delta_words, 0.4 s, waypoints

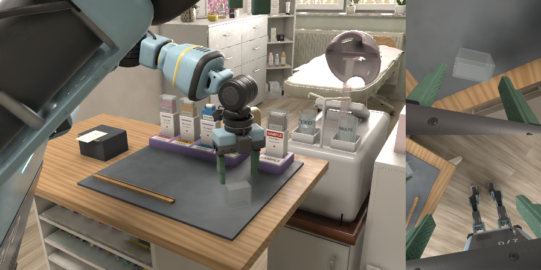R 55 28 529, 0 100 0, 17 0 -99, 110. L 70 444 844, 0 100 0, 96 0 29, 72. Base. Camera 534, -1 37 93, 100 4 0

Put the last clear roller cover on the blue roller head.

R right 0 L right 1 down 38 away 1 tipaway 0 B500500500
